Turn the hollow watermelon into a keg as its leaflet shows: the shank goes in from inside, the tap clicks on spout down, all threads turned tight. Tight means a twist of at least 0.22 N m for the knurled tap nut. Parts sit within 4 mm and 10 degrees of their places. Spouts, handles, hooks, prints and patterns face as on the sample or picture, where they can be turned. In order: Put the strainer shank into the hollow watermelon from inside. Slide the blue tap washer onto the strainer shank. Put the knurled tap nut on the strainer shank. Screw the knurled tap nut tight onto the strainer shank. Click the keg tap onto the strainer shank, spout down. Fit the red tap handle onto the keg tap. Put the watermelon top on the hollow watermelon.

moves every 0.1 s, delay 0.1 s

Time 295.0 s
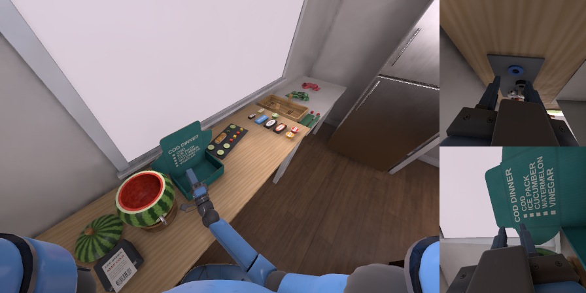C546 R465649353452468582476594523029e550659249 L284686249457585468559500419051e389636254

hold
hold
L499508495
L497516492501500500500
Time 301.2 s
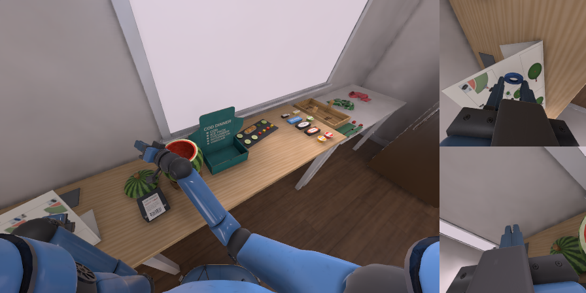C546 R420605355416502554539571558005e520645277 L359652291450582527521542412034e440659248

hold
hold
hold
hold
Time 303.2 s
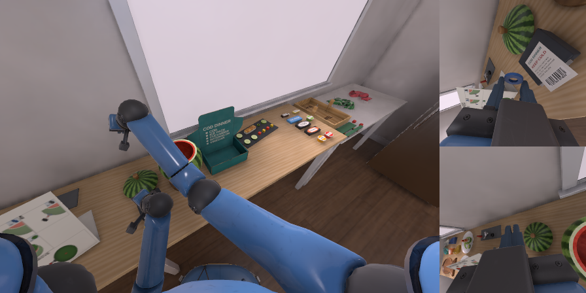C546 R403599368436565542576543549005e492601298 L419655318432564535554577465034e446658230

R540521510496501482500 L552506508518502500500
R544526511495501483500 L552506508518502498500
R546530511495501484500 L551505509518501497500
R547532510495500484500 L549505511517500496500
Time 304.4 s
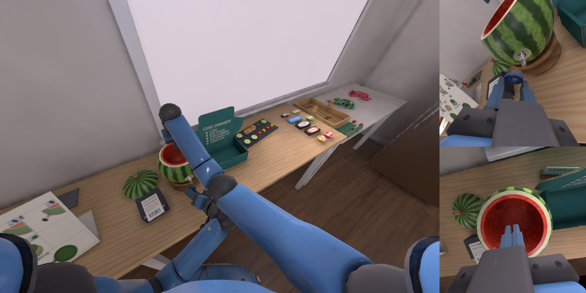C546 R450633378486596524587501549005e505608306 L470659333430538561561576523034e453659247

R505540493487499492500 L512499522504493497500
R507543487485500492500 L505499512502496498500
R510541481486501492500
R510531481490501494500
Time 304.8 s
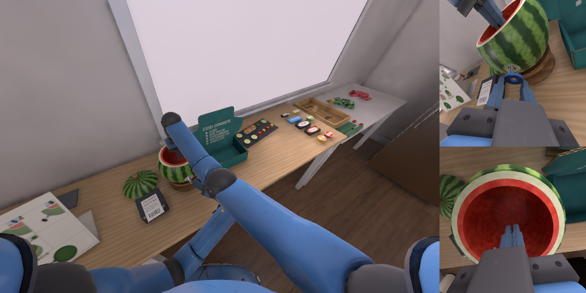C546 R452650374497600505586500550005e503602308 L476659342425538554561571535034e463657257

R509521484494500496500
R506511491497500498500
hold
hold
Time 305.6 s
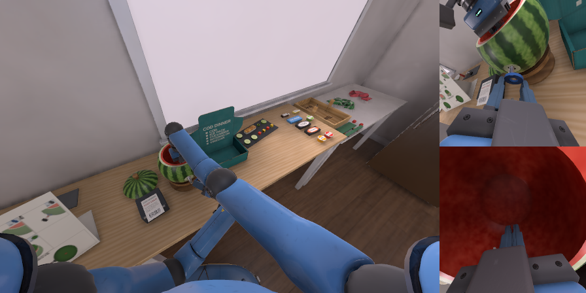C546 R456661368504600494587500550005e504603308 L476659342425538555562571535034e463657257

L500500499
hold
hold
hold
R500501497 L493506498
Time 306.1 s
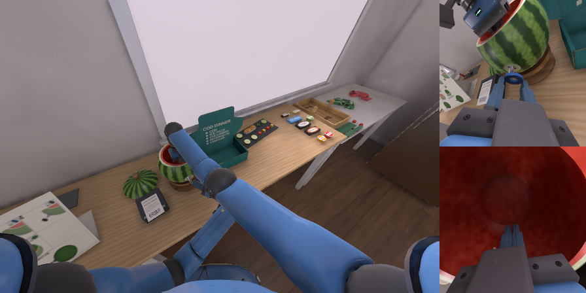C546 R456661368504600494587500550005e504603308 L476659342425538555562571535034e463657257

R501503493499499500500 L486512495
R501503491 L483514494500499500500
R501503492 L484513495
R501502495 L490508497
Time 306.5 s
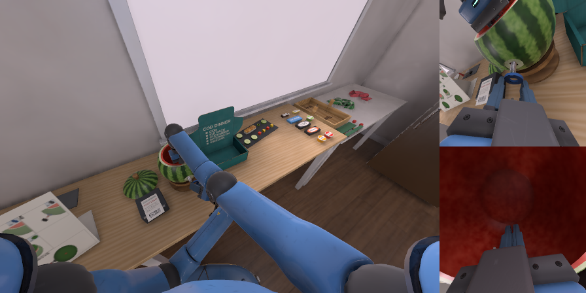C546 R456662365504600493586500550005e504606307 L471663340425538554561571536034e459658254

hold
hold
hold
hold
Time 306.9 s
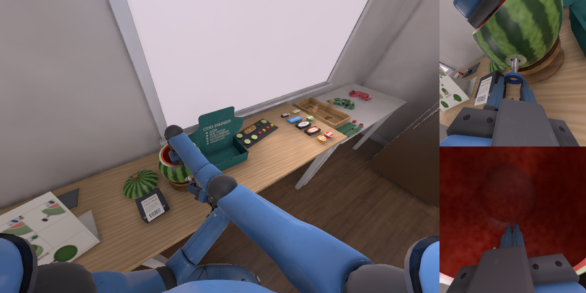C546 R457662364503600494586500550005e505608306 L468666340425538554561571536034e457658252

hold
L497499504
L494499509
L494500511
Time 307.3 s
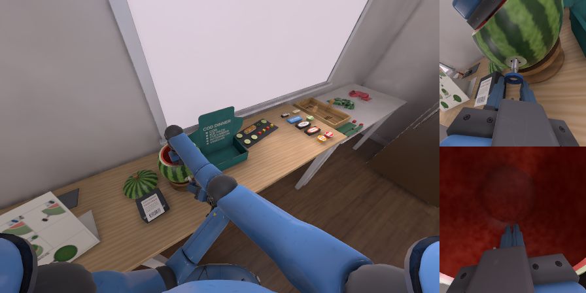C546 R457662364503600494586500550005e505608306 L467665341425538554561571536034e457658252

L494500511
L494499512
L494499511
L494499510
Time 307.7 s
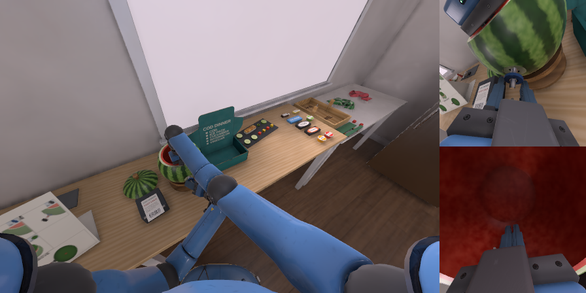C546 R457662364503600494586500550005e505608306 L464666346425538554561571536034e458658254

L495500508
L497500504
L499499501
hold
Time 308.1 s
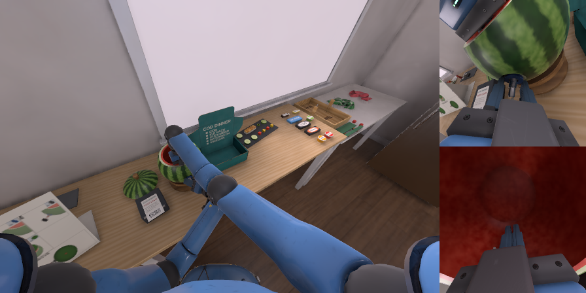C546 R457662364503600494586500550005e505608306 L462666349425538554561571536034e458658256

hold
L500499500500500500516
hold
hold
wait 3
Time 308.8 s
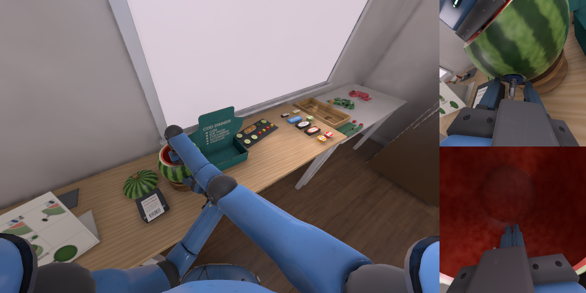C546 R457662364503600494586500550005e505608306 L462666349425538554561571535050e458658256

R498496503500500500500 L503500495
R494490511 L507500489
R490479517504500502500 L509499479
R489466518509500505500 L511499468501500500500
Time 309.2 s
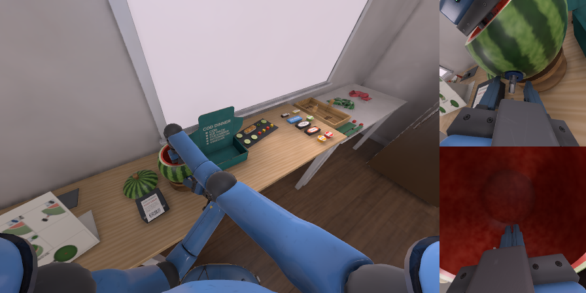C546 R455660367503600494586500550005e503603308 L464666347425538554561571536050e458658255

R490457516513500508500 L502498463
R492453514516500509500 L483496464502500499500
R493459511514500508500 L471495467502500498500
R494468508511500507500 L468494468501499498500
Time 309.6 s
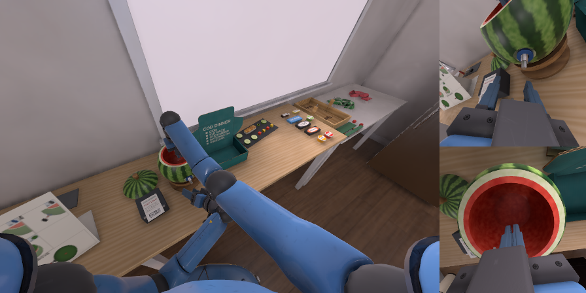C546 R451643374493599512586500550005e504605307 L463665333425538555562569537050e451659245

R496480505507500504500 L472495474
R499492503 L479497481
L489498489
L496499496
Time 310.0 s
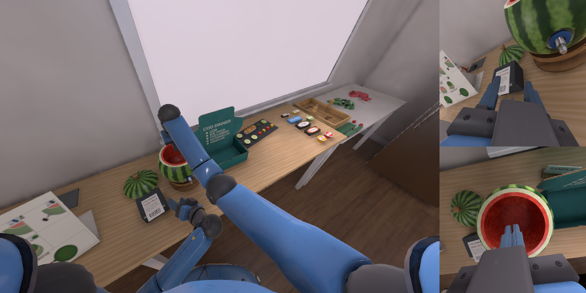C546 R449633377486596523586500551005e504607306 L451663321426539555563568537050e440658234

hold
hold
hold
hold
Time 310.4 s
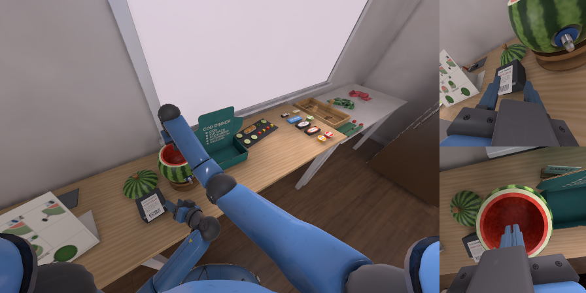C546 R449633377486596523586500550005e504607306 L450662320426538555563568538050e438658233

B502501491
B506501475
B510502457
B513502446
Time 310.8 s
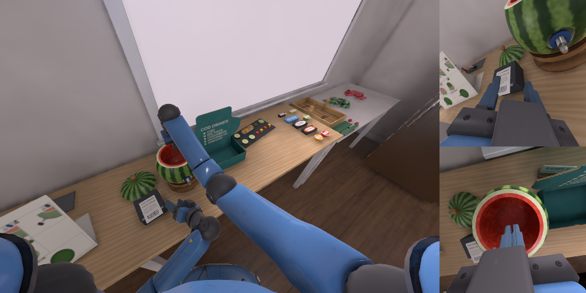C546 R450633377487596523586500550005e505607307 L450662320426538555563568538050e439658234

B514502441
B514501444
B511501454
B507501469
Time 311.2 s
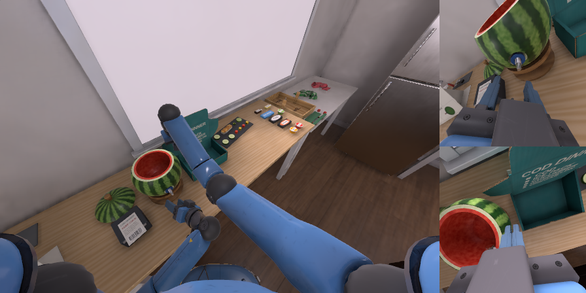C546 R449634377486596523586500550005e504607305 L450663320426539555563568538050e438658232

R499498496501500500500 B503501486
B504504488
R498499498 L499499498 B511510475
B520517457
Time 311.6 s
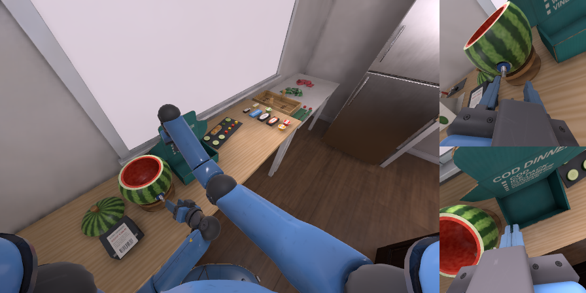C546 R449633377486596524586500551005e504608306 L450662320426538555563568538050e438658234

B527522446
B529524442
B528522445
B522518455
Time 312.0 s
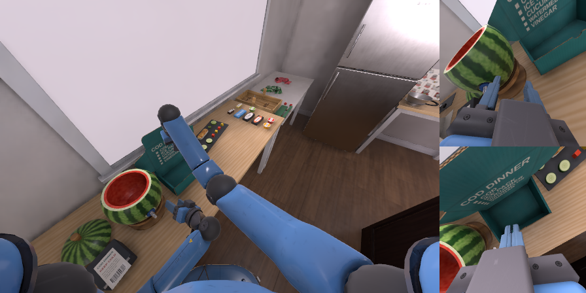C546 R449633377486596524586500550005e504608306 L450662320426538555563568538050e438658233

B514511470
B505504487
hold
hold
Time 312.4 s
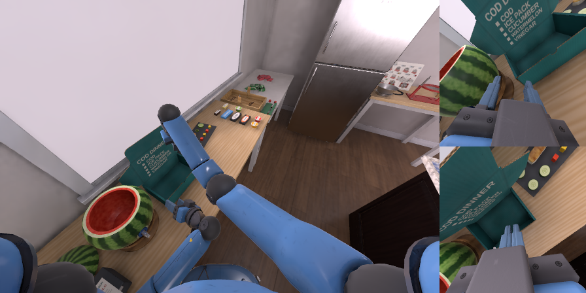C546 R449634376486596523586500550005e505607305 L450663319426539554563568538050e439658232

hold
hold
hold
hold
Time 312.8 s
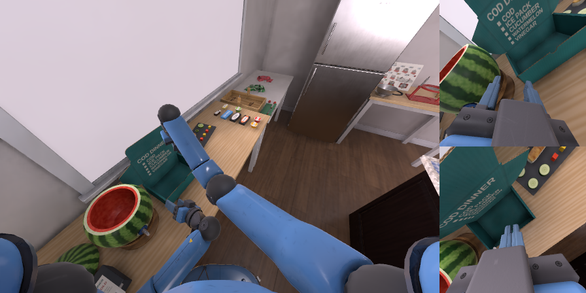C546 R449633377486596524586500550005e504608306 L450662320426538555563568538050e438658234

hold
hold
hold
R500501500 L500501500
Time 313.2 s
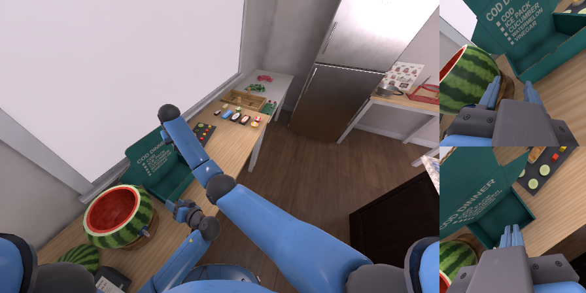C546 R449633377486596524586500550005e504607306 L450662320426538555563568538050e438658233

R500507500e500507500 L500507500e500507500
R500516500e500516500 L500515500e500516500
R500522500e500521500 L500522500e500521500
R500525500e500522499 L500525500e499521499
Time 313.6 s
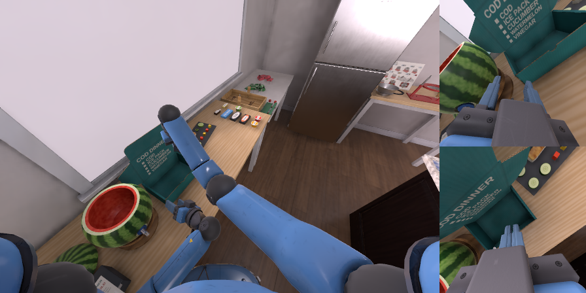C546 R449634377486596524586500550005e504609306 L450663320426538555563568538050e438659233

R500524500e501522499 L500523500e499520499
R500520500e500520500 L500520500e500520500
R500517500e500519500 L500518500e500520500
R500513500e499517501 L500513500e501520501
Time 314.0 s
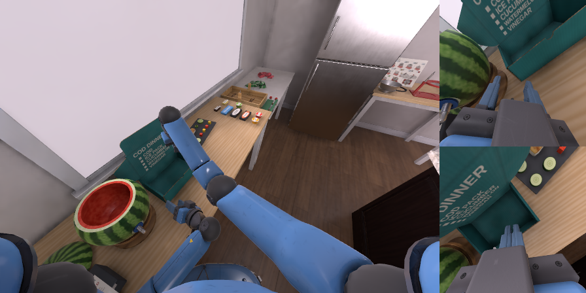C546 R449635377486596524586500550005e504608306 L450664320426538555563568538050e438658233

R500506500e499509501 L500506500e501513501
hold
hold
hold
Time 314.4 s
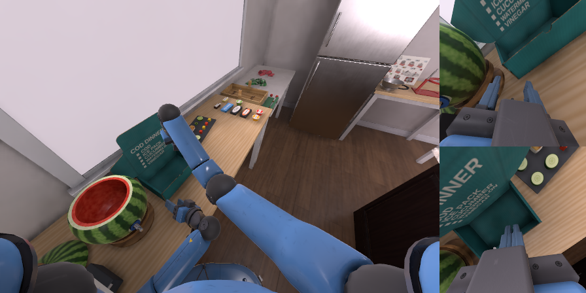C546 R449633377486596524586500550005e504607306 L450662320426538555563568538050e438658233

hold
hold
hold
hold
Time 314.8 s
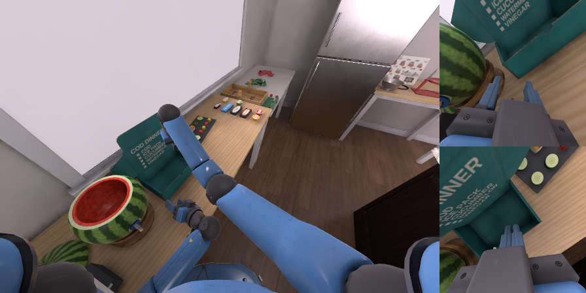C546 R449633377486596524586500550005e504607306 L450662320426538555563568538050e438658233

hold
hold
hold
hold
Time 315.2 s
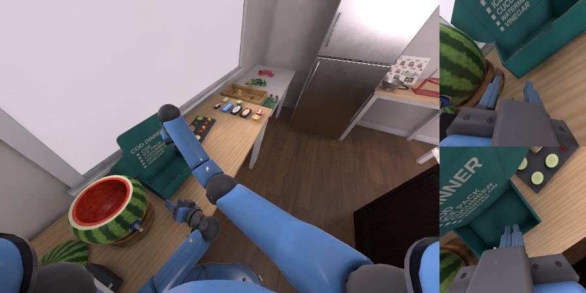C546 R449633377486596524586500550005e504607306 L450662320426538555563568538050e438658233

hold
hold
R503499502499500502500 L495487501500501501500
R505499505498500503500 L490473503500503503500
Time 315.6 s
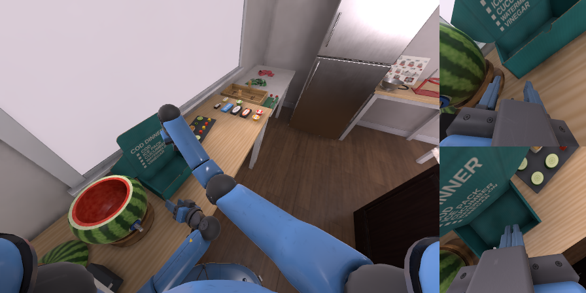C546 R449633377486596524586500550005e504607306 L450662320426538555563568538050e438658233

R507499507497501504500 L486462505500503505500
R509499509497501506500 L484455506501501506500
R509498510497501507500 L482451507502499506500
R509498509497500506500 L482451507503498506500
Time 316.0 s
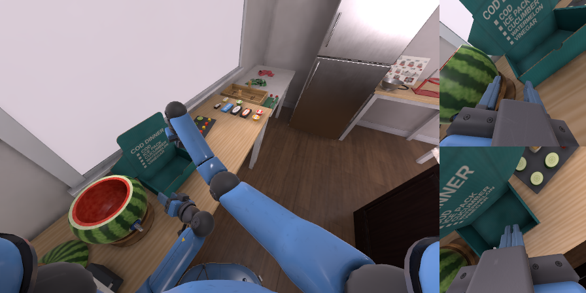C546 R452633379482596521587506550005e508607309 L445649322426535557561571536050e440658233

R509497509497500506500 L481451506504495506500
R509497509497501506500 L480451505504493506500
R509497509497501506500 L479451503505491506500
R510497508498501506500 L478452502505489506500
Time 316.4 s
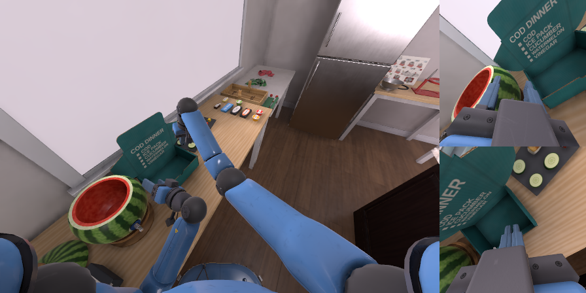C546 R456632384472595516586517548005e512607312 L437627325420526554552574542050e447659241

R510496508498501507500 L477452500504487505500
R510495508498501507500 L476453498505485503500
R510495508498501506500 L475454497505484502500
R510495508498501506500 L475455495504483502500
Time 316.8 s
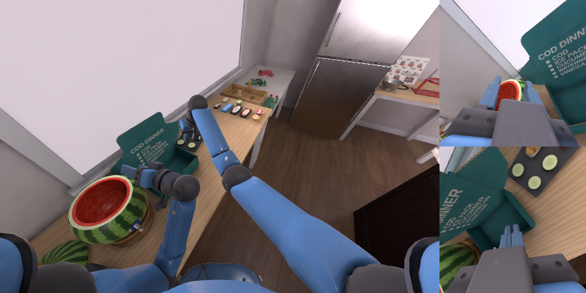C546 R461630388462592513584528546005e518607315 L425603325409516538536574557050e457658259

R510494509498501506500 L474455492503482501500
R510494508498500506500 L474456491503481499500
R510494507498501506500 L474457489504481498500
R509495506498501506500 L474458487503482497500
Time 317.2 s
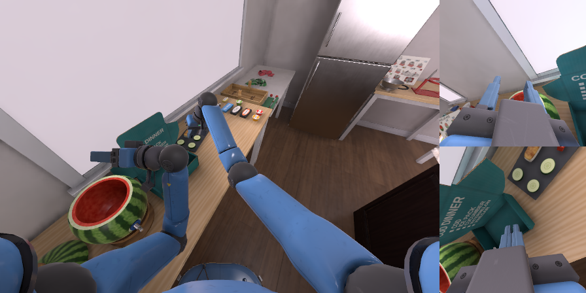C546 R465628392454588511582537544005e522607318 L413583322402514512519571568050e461648284

R510494506499501506500 L473459485502482496500
R509494506499501505500 L473460483502482496500
R509494506499501505500 L473461481502483496500
R509494505499501505500 L472463479502484495500
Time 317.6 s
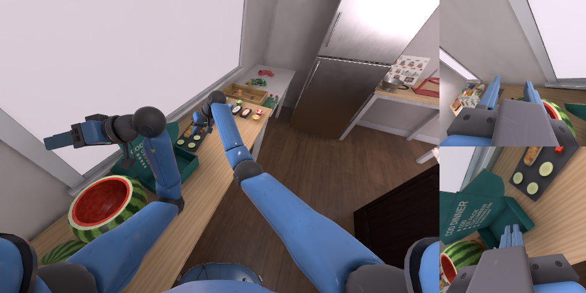C546 R469625394447584510579545542005e527607319 L401565315403520485502568574050e456631308

R509494505499501505500 L471465477501485495500
R508494505499500505500 L471466476499487495500
R508494504499500505500 L470468474498488494500
R509494504500501504500 L469471473498488493500
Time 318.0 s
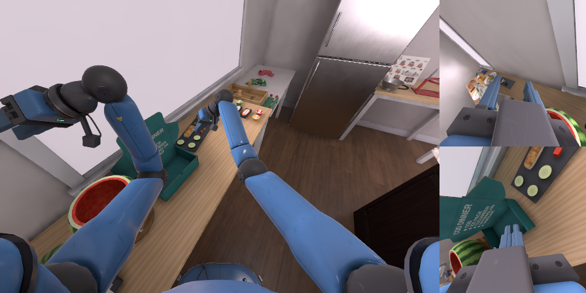C546 R473623397440580509575552540005e531606321 L389549306411528463491567573050e441612322

R508494504500501504500 L467475471496490493500
R507494504499501504500 L464479470495492493500
R507495503499501504500 L462484469493494492500
R506495502500500503500 L461489469491495491500
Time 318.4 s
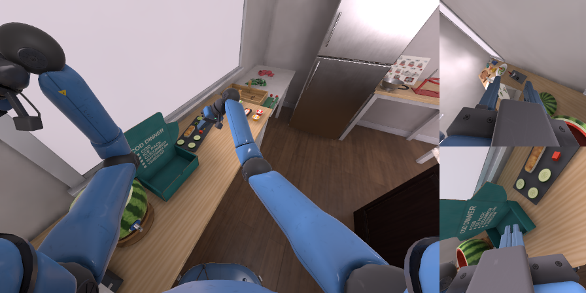C546 R477620399435576509572557539005e534606322 L374538293422535448487572568050e419597324

R506495502500500503500 L461495469490497491500
R506496503 L461500469489498490500
R505497502500501502500 L461504469488499489500
R504496502500501502500 L461507469488500489500
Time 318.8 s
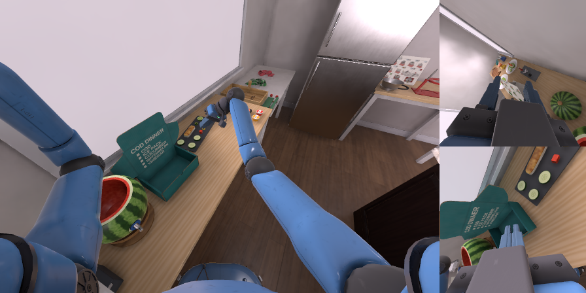C546 R480619400432573509570560538005e537606323 L356535279431537438495583555050e398593314

R504497501499500502500 L462511468488501488500
R503497501499500502500 L464514468488502487500
R503498501 L465517468488503486500
R503498501500500501500 L467519468489503486500
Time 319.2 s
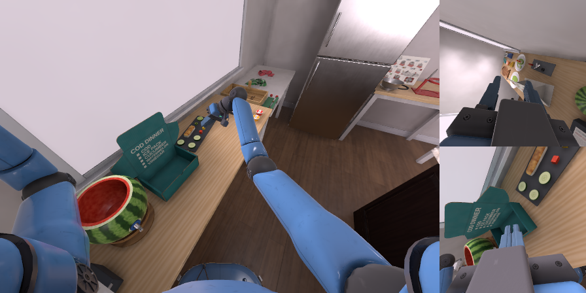C546 R481617401430571509568563537005e539606323 L339540265438537431513592538050e383597299

R503498501 L468522468490503486500
R502498501500501501500 L469523468490503486500
R501498500 L471525468491503486500
R501499500500500501500 L473527468492503485500
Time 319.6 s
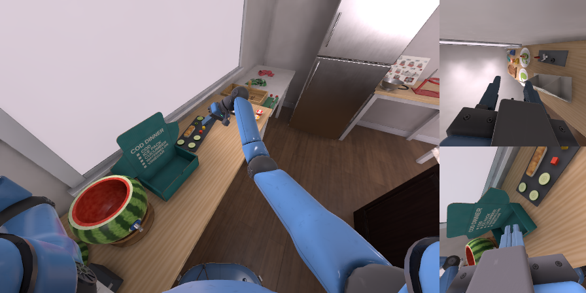C546 R482617401429570509568564537005e539606324 L326548253443539428532592524050e375604284

R502499500 L475529468492504485500
R502499501500500501500 L477531468493504485500
L479532468494504486500
R501499500 L479533468495505486500
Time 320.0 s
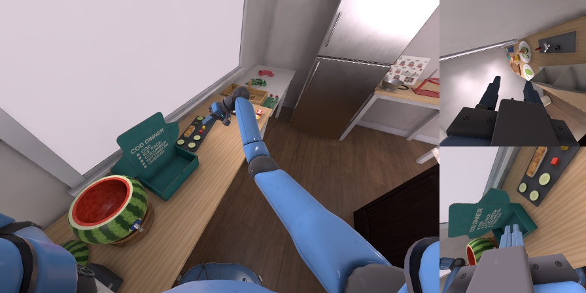C546 R483616402428569510567565537005e540606324 L312563237449543425556582509050e373611270

R501498500 L481535469495505485500
L483536469495505485500
R501499500500500501500 L484537469496505486500
L485539470497505487500
